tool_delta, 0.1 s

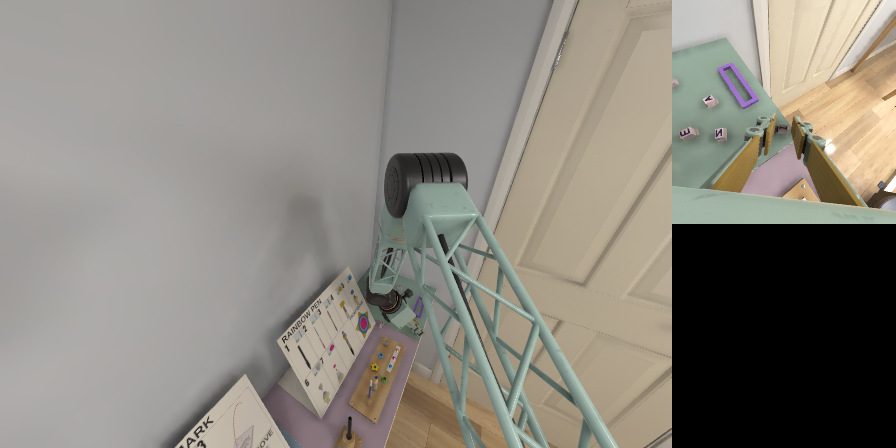R 346 825 656, 59 79 17, 28 0 -96, 32. Base. Camera 863, 0 45 89, 100 0 0

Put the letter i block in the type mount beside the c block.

R500500500500500500468
